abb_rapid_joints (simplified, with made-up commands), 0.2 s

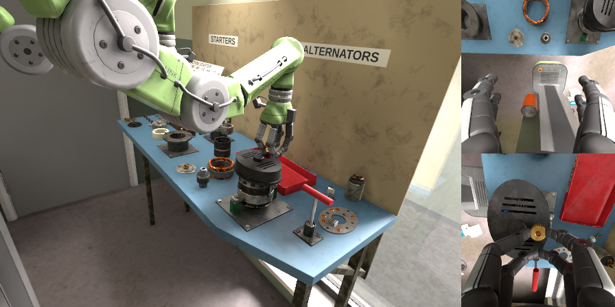R joints -15 20 24 63 129 136 138, 567 -68 187, 0 0 -100, 99 10 0, 18, tips 18 -17 146, 18 18 146, -18 5 141, -18 -5 141. L joints -8 -58 96 80 107 163 -155, 355 159 299, 0 0 -100, 0 -100 0, 126, tips 18 74 147, 18 -74 147, -18 -74 147, -18 74 147. Torso joints 833. Base. Camera 68 -541 500, 54 72 -43, 81 -58 4
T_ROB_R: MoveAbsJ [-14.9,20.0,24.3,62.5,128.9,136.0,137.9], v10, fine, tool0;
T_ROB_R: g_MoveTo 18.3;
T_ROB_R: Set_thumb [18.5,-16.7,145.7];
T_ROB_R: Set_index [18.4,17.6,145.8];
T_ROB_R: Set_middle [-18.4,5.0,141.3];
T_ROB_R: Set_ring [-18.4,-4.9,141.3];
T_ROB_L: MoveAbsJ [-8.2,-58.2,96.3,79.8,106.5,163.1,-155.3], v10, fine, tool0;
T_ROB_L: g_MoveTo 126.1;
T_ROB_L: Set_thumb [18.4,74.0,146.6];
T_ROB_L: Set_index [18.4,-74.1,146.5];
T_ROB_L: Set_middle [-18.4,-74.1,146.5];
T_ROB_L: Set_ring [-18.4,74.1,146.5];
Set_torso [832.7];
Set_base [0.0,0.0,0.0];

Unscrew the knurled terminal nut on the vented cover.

T_ROB_R: MoveAbsJ [-15.1,20.4,26.3,58.9,130.9,133.0,111.6], v80, fine, tool0;
T_ROB_R: g_MoveTo 3.6;
T_ROB_R: Set_thumb [18.5,7.8,134.2];
T_ROB_R: Set_index [18.4,-17.9,127.3];
T_ROB_R: Set_middle [-18.4,-16.5,129.2];
T_ROB_R: Set_ring [-18.4,16.6,129.2];
Set_base [0.0,0.1,0.0];
